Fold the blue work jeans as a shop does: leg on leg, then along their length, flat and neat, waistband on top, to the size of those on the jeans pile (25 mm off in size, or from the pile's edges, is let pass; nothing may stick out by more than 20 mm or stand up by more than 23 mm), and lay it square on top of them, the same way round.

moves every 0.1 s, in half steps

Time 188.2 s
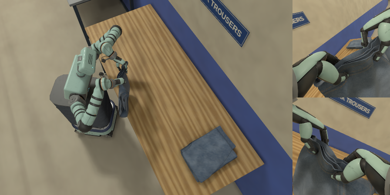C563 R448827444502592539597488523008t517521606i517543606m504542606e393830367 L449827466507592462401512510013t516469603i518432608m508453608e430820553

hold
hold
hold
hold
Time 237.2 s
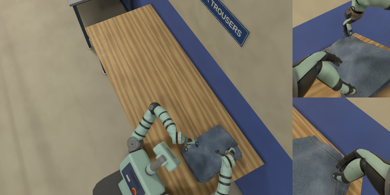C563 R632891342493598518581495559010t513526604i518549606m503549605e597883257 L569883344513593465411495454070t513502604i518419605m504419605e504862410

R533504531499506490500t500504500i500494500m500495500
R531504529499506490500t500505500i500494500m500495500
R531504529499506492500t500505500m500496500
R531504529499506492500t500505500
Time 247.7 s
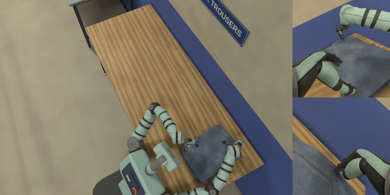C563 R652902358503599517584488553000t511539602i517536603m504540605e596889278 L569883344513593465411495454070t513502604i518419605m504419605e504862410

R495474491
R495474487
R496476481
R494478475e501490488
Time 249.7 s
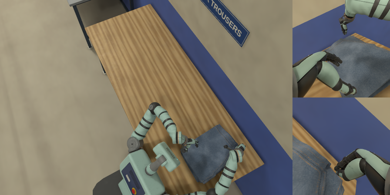C563 R652894348504599517584488553000t511537602i519541605m503542605e597884269 L569883344513593465411495454070t513502604i518419605m504419605e504862410

R487488485502498502500t500490502i501508502m499509502 L521498508504502496500t500495500i500506500m500505500
R486484480502496504500t500473503i503524504m498525503 L529498511504502496500t500495500i500506500m500505500
R488484477502496504500t500464502i502535502m499534501 L533498513503502494500t500495500i500506500m500505500
R484482476502496504500t501470500i499530499m501525499 L535500516503502494500t500495500i500506500m500505500
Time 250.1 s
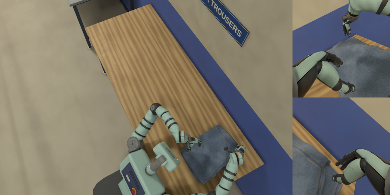C563 R650892344501598518583489555036t511514605i522563609m501564608e597884265 L576883347515593467410499456058t513497605i517426605m504425605e507865410

R482482476502496504500t501483499i497518497m502515498 L539502516505504494500t500495500i500506500m500505500
R480480474504496504500m502508498 L543502514505504492500t500495500i500506500m500505500
R481480470503496506500i498503499 L545500515505504490500t500496500i500505500m500505500
R479480470503496506500t501500500 L547502515507504493500t500496500i500505500m500505500
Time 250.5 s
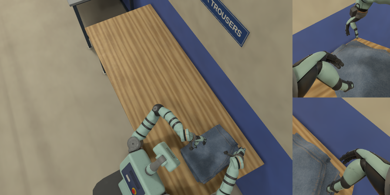C563 R646888338497598520582491557070t512497604i519580606m503580605e597883259 L586884350518593470409505459046t513491605i517434605m504431605e511869409

R477480472502494504500 L547504517507504493500t500496500i500505500m500505500
R475480469501494506500 L549504515505504490500t500496500i500504500m500505500
R473480469503496506500 L551502515505504490500t500496500i500504500m500505500
R473482471503496506500 L553504515507504491500t500496500i500504500m500505500
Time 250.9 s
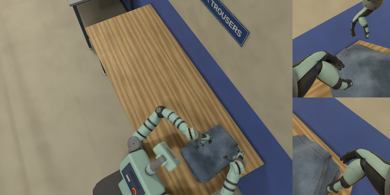C563 R641884332493597522580493560070t512498605i518581606m503581605e597883251 L597885354522594473408511462035t513487605i517439605m504437605e517873407

R471484471503494506500 L553504515507504491500t500496500i500504500m500505500
R469484469503494506500 L553504513505504490500t500496500i500504500m500505500
R469484469501494506500 L553506511505504490500t500495500i500504500m500505500
R469486471501494506500 L551506509507504489500t500495500i500504500m500505500
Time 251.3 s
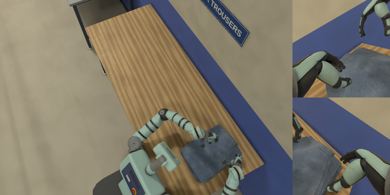C563 R634882325487596524578495563070t512498605i518581606m503581605e596882244 L610887358527594477408518466025t513482605i517444605m504444605e522878404

R467486473501494506500 L549506509507504489500t500495500i500504500m500505500
R467486473501494506500 L550504507507504489500t500495500i500504500m500505500
R467486473501494506500 L548506505505504488500t500495500i500504500m500505500
R467488473501494506500 L548508503505506490500t500495500i500504500m500505500
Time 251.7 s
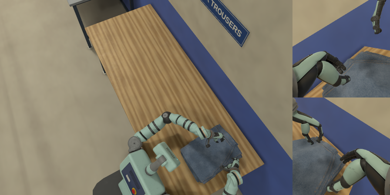C563 R627879319482595525575497566070t512498605i518581606m503581605e594882237 L622889359533593481408526471014t513476605i517449605m504450605e528882400

R466490475502494504500 L548508505505504490500t499495500i500505500m500505500
R466490477502494504500 L546508505505504490500t499495500i500505500m500505500
R468488477501494506500 L546510503505504490500t500495500i500505500m500505500
R468490479501494506500 L544512502505504490500t500495500i500505500m500504500
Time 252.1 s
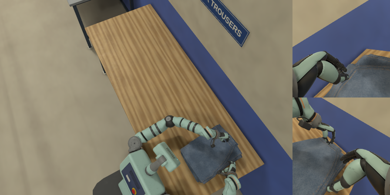C563 R621878313478594525572498569070t512498605i518581606m503581605e592882231 L634892360537591483409533475002t513470605i517455605m504456606e533886393

R470492481502496504500 L542512504505502490500t500495500
R472492483502496504500 L542514504503502494500t500494500
R474492483 L540516504500502496500t501492497i500506497m500503498
R475494485500496502500 L538520504t502483493i499512495m500506497
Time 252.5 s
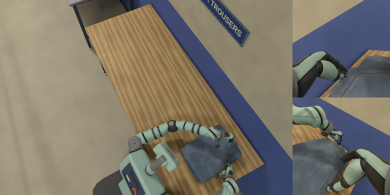C563 R615877309475593526570499571070t512498605i518581606m503581605e589881226 L644896362540590484409536478000t513465605i518457606m504458605e537888385

R479496488500496502500 L532522503t501490496i499508497m500503498
R487496493 L516516502t501497499i500503499m500501500
L500508500t501498499
R496496502500500502500 L496506502i500503499
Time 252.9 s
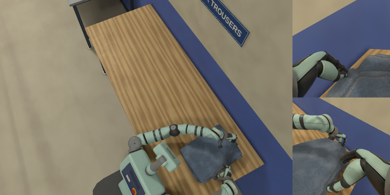C563 R612877307474593525569500572070t512498605i518581606m503581605e588881224 L649901362541590484410537478000t512465604i518458605m504459605e540890379

L496510502t502485494i498511495m500506497
L496512500t504474487i497519491m501510495
L494512499t505469482i498523487m501511493
L494512499m502510494
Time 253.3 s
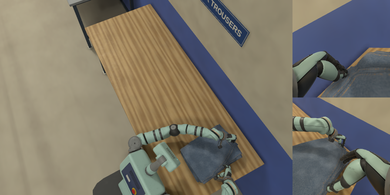C563 R612877307473593525569501572070t512498605i518581606m503581605e588881224 L649904362541590485410537478000t511461603i517460605m503462604e540892380

L496512502
L496512500
L496512500t506474484i498518489
L496512500
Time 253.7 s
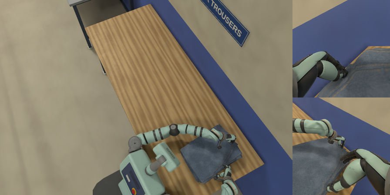C563 R612877307473593525569500572070t512498605i518581606m503581605e588881224 L650906362541590485410537478000t511460603i517463604m503462604e540894381

L496512500
hold
hold
hold
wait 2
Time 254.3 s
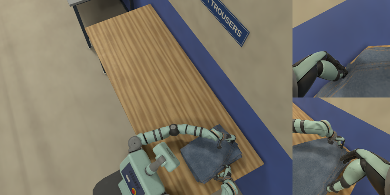C563 R612877307473593525569501572070t512498605i518581606m503581605e588882224 L649907362541590485410538478000t511460602i517462604m503461604e540894381

R500494504
hold
hold
hold
L496500500
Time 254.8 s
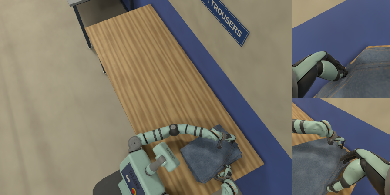C563 R612876307473593525569501572070t512498605i518581606m503581605e589881224 L649907362541590485410538478000t511460602i517462604m503461604e540894381

L496494500
L496488500
L494482501
L492480501
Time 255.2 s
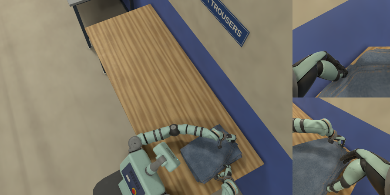C563 R612877307473593525569501572070t512498605i518581606m503581605e589881224 L650905362541590484410537478000t511460602i517462604m503461604e540893380

L492480503
L489480505
L487482509
L484486515
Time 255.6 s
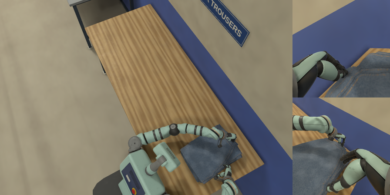C563 R612876307473593525569500572070t512498605i518581606m503581605e589881224 L649901364541590485410537478000t511460602i517462604m503461604e539891381

L482490518
L480496522
L482502520e491504525
L484508517
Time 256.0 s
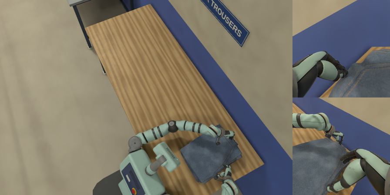C563 R612876307473593525569501572070t512498605i518581606m503581605e589881224 L646901368541590485410537478000t511460602i517462604m503461604e537891387

L489510513t504483492i499511495m501504497
L491512509t506474484i498518489m502510494
L494514503
L496516502
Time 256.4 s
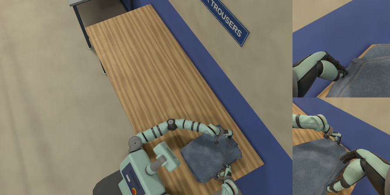C563 R612876307473593525569500572070t512498605i518581606m503581605e589882224 L645904370541590484410537478000t511460602i517463604m503461604e536893391

L496516502i498518489
L496516502
L496514502
L496510502
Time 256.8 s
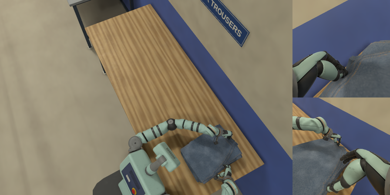C563 R612876307473593525569500572070t512498605i518581606m503581605e589882224 L644907370541590485410538478000t511460602i517463604m503461604e536895392

L498508502
hold
hold
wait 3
L496488500t505478488i498514492m502508496
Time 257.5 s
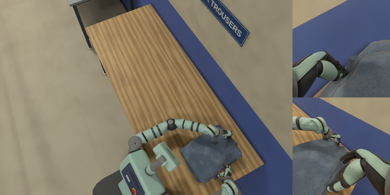C563 R612876307473593525569501572070t512498605i518581606m503581605e589882224 L644907370541590485410538478000t511459602i517463604m503461604e536895392

L496472502t503495497i500500499m501497500
L492462501500498502500t502515502i501482503m500484502
L486458499498498502500t502522503i501479502m501478503
L480460498496498504500t502521503i500483501m501483502
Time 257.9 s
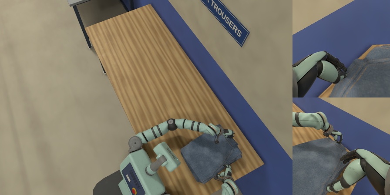C563 R612876307473593525569501572070t512498605i518581606m503581605e589882224 L644900370540590484410536477008t512470604i518449606m503448606e536891390

L474468497495496506500i499490499m501492499
L468472497495496508500
L462474496493496507500m500499499
L458474496493496507500t500501500
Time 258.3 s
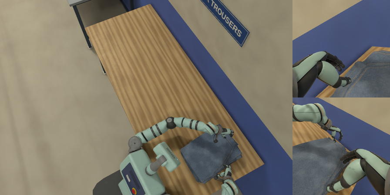C563 R612876307473593525569501572070t512498605i518581606m503581605e589882224 L637894369536591482409531473029t513481605i518439605m503440605e533888393

L458474494493496507500
L460476494493494507500
L460478494493494509500e489482509
L460478494493494509500
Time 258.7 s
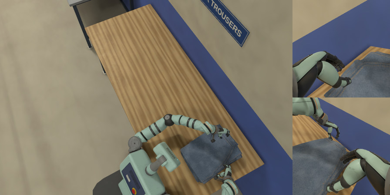C563 R612876307473593525569501572070t512498605i518581606m503581605e589882224 L629889368532592478409524467029t513482605i518439605m503439605e530884397

L460480494491494509500
L463480492491494507500
L462482494493494507500
L465484492493494507500
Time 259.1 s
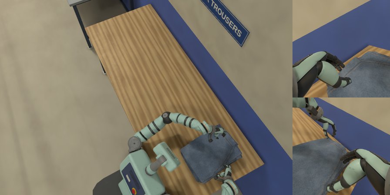C563 R612876307473593525569501572070t512498605i518581606m503581605e589882224 L621886366528593474409517461029t513482605i518439605m503439605e527880400

L467486493493494507500
L469488493495496508500
L470490495495496506500
L472490495495496506500
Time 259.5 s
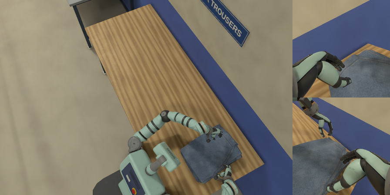C563 R612876307473593525569501572070t512498605i518581606m503581605e589882224 L614884364525593472410511457029t513482605i518439605m503439605e524878402

L476492496496496504500
L486494499498498502500
hold
hold
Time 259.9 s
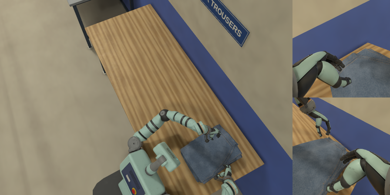C563 R612876307473593525569501572070t512498605i518581606m503581605e589882224 L612883363524593470411508455029t513482605i518439605m503439605e523877403

L496498500
hold
L502498500t500494500i500504500m500505500
L510500499502502496500
L516502498505504494500t500494500i500504500m500505500
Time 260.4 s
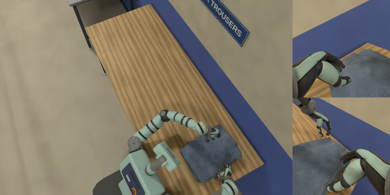C563 R612876307473593525569501572070t512498605i518581606m503581605e589882224 L613883363524593471411510456022t513478605i517442605m503443605e524877402

L522504498505506494500t500495500i500504500m500505500
L526506497507506493500t500495500i500504500m500505500
L528508497507506491500t500495500i500504500m500505500
L531510495507506491500t500495500i500504500m500505500
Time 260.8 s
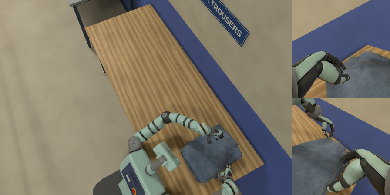C563 R612876307473593525569501572070t512498605i518581606m503581605e589882224 L619885363527593474409516461011t513472605i517446605m503449605e527880399

L535510495507506489500t500495500i500504500m500505500
L537510496507506489500t500494500i500504500m500505500
L539512496507508489500t500494500i500504500m500505500
L540514498507508489500i500505500m500505500
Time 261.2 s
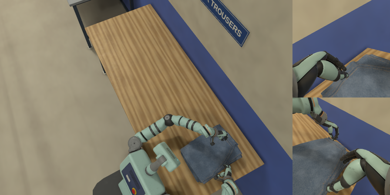C563 R612876307473593525569501572070t512498605i518581606m503581605e589882224 L629888362533592478409525467000t513466605i517451605m503455606e531883395

L540516498509506489500i500505500
L539514496509506489500i500505500
L539514496507508489500t500496498i500502499m500502499
L538514498507506489500t501489496i500506497m500504498
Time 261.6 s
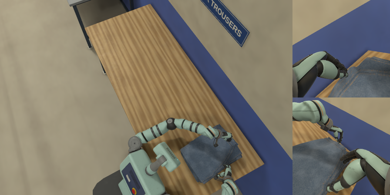C563 R612876307473593525569501572070t512498605i518581606m503581605e589882224 L639892361538590481409533474000t513464605i518455606m503458606e535887389

L538516500505504490500t500494498i500503499m500502499
L534514499505504492500i500502499
L532514497505504492500t500497499
L528512497503502492500
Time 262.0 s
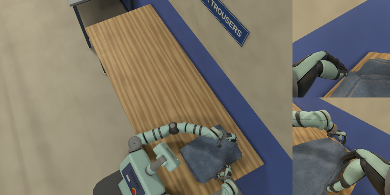C563 R612876307473593525569501572070t512498605i518581606m503581605e589882224 L648896361542589483410539479000t513463605i518455605m503459605e539889381

L524510498503502492500
L516510500503502494500t500496498
L504510500
L496510502
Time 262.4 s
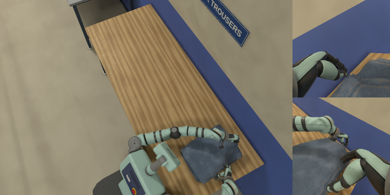C563 R612876307473593525569501572070t512498605i518581606m503581605e589882224 L653899361545588484411542481000t513463604i518455605m503459605e541890374

L494514501t500496499
L494516501t501489497i499506498m500503498
L494518499t502477491i498513494m501507496
L496518500t504467482i498520489m501511494
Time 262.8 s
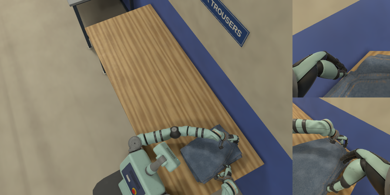C563 R612876307473593525569501572070t512498605i518581606m503581605e589882224 L653903361545588484412542481000t512461604i516455605m503460604e541893376

L496518502i499521489
L494518501
L494516501
L496516502
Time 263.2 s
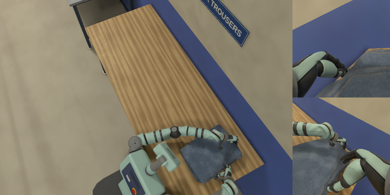C563 R612876307473593525569501572070t512498605i518581606m503581605e589882224 L654908361546588484412543481000t512458603i519457604m504460605e541895377

L496514500
L494508499
hold
hold
